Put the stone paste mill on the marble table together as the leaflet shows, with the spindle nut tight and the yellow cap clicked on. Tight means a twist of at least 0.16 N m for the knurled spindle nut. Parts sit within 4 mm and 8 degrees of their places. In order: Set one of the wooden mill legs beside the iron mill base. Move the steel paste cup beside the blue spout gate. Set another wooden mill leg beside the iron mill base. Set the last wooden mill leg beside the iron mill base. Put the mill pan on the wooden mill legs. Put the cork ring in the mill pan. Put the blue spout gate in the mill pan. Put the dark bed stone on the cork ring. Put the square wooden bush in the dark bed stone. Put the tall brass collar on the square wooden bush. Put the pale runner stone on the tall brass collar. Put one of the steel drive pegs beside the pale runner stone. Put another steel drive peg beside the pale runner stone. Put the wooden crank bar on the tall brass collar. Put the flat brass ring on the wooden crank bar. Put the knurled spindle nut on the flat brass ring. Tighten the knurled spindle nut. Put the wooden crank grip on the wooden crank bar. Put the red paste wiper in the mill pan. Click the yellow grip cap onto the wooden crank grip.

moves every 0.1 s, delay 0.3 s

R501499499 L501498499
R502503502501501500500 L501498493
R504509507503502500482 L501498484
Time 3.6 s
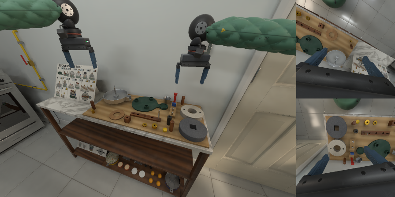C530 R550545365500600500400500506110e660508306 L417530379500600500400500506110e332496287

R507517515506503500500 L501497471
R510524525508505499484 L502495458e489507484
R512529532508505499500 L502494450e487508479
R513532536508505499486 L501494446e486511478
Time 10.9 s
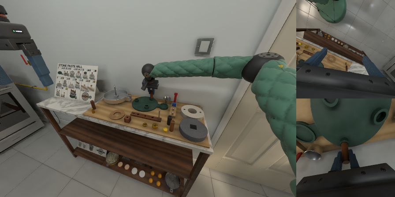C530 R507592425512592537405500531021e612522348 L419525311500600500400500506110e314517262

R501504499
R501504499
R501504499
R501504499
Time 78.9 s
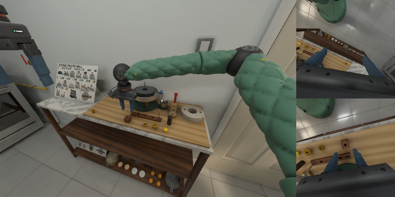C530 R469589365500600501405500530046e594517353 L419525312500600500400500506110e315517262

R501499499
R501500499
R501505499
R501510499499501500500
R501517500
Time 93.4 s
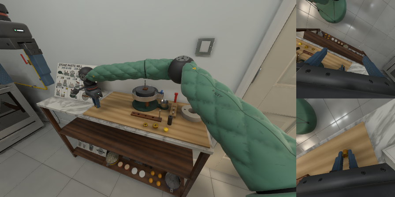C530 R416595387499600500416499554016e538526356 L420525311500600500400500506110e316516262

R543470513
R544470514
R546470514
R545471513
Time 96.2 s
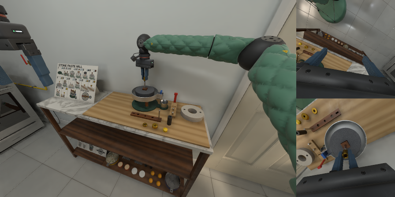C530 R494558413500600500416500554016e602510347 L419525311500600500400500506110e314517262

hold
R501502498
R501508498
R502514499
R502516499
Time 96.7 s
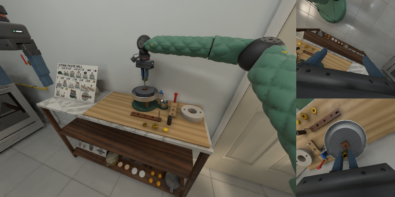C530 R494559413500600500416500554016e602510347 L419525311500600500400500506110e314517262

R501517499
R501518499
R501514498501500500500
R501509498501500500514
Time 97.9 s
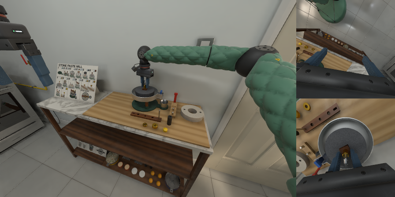C530 R494571413500600500416500554030e604516349 L419525311500600500400500506110e314517262

R505466497
R511475494500501500500
R523486490500503500500
R533494486500504500497
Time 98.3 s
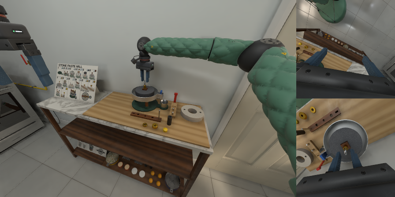C530 R494558412500600501416499554030e603510347 L419525311500600500400500506110e315517262

R541503483500504500500
R544510480500504500500e537507485
R545515479499504500500e538509483
R545516480499504500497e538512482
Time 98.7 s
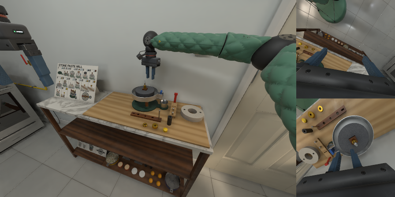C530 R507555407500600501419499559027e616509341 L419525311500600500400500506110e314517262

R544518481500504500500e537514482
R544521481500504500500e536515481
R544522481499503500500e535516480
R542521481499503500500e533518480
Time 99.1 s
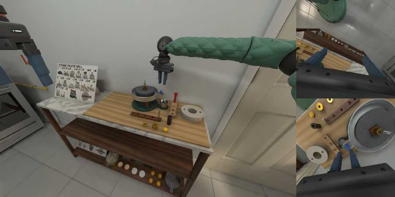C530 R527563399500600501423499564024e635513332 L419525312500600500400500506110e314517262

R543523481500504500500e533517477
R543524481500504500496
R543524481500504500500
R541524482500503500500
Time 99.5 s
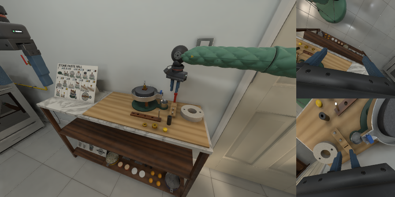C530 R545573391500600501426499568024e651519321 L419525312500600500400500506110e314517262

R539524483500503499500e525516476
R536523484500504499500e522514477
R526518487499503500500e516512483
R517513492499502500500
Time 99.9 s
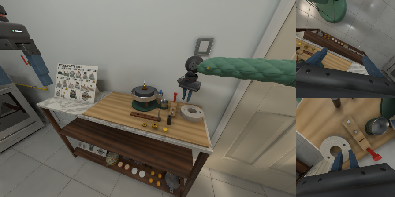C530 R563585384500600501430499571020e665527308 L418525312500600500400500506110e313518262

R508506496
hold
R501498499
hold
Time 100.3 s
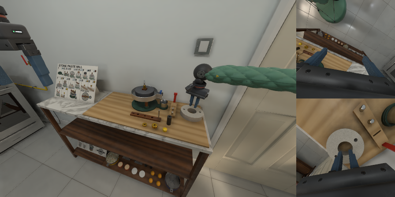C530 R571591380500600500433500574020e670530303 L418525312500600500400500506110e313518262

R501499499
R500504499
R500510500500501500500
R500518500
R500522499
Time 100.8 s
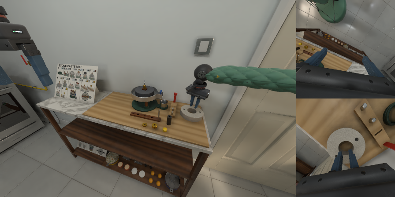C530 R572591380500600500433500574020e671531302 L418525312500600500400500506110e313518262

R501519499
R501512499
R501505499501500501500
R500501498501500501525
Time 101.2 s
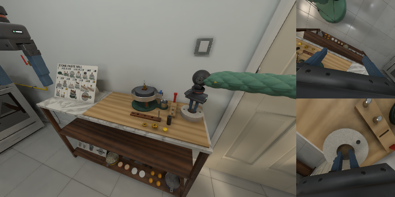C530 R571600380500600500433500574020e671535303 L418525312500600500400500506110e313518262

hold
R500500499
hold
hold
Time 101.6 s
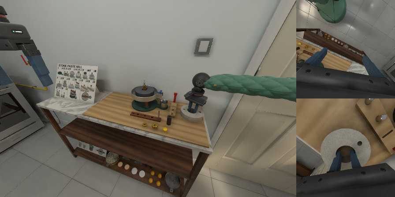C530 R571602380500600501433499574032e671536303 L418525312500600500400500506110e313518262

hold
R501499499
R500494500e496495504
R499485500
R496471501
R492460502
R486456505
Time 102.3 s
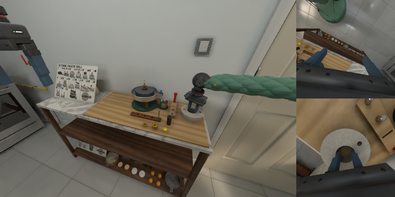C530 R571602380500600501433499574032e671535303 L418525312500600500400500506110e313518262

R481457508e482479517
R475458510
R473461511
R470463512500500500500
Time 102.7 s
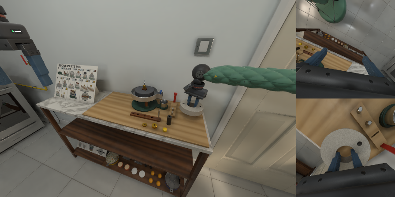C530 R567587382500600500433499574032e666527306 L418525312500600500400500506110e313518262

R469466512
R468469513e470482524
R467470513e468481524
R465471513e466484525
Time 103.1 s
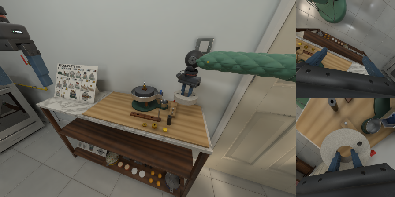C530 R556574386500600500433500575032e659521313 L418525312500600500400500506110e313518262

R465473514e466486524
R465475515
R464475515
R463477515
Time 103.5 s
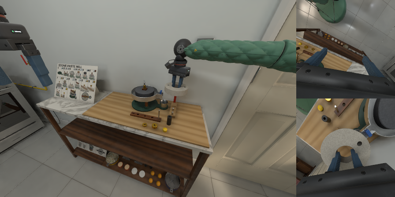C530 R541562392500600500433500575032e646513323 L418525311500600500400500506110e314518261

R463479514
R462481514e458490521
R462483515e456490520
R461486516
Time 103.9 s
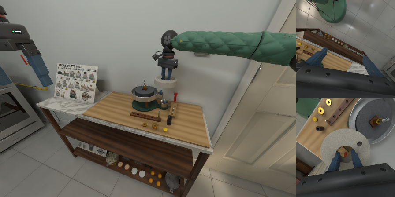C530 R523553400500600500433500575032e627507334 L419525311500600500400500506110e314517261

R461490516
R465496514
R473502511
R484508506
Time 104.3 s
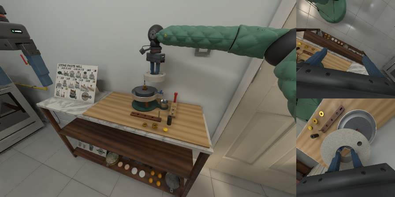C530 R505548408500600500433500575032e610503341 L419525311500600500400500506110e314517261

R492512503
R498517500e492509507
R500520499
R501521499
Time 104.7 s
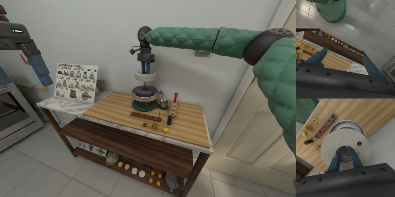C530 R494551412500600500433500574032e602506345 L419525311500600500400500506110e315517261

R501521499
R501517498
R501511498
R501503499
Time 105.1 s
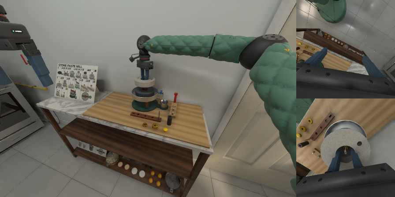C530 R494562412500600500433500575032e603510347 L419525311500600500400500506110e314517261

R501497499
hold
hold
hold
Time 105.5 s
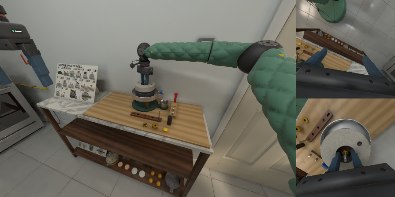C530 R494568412500600500433500574032e603513348 L419525311500600500400500506110e314517261

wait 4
R501497498
R501499498
R502501499
R502501499
R501501498
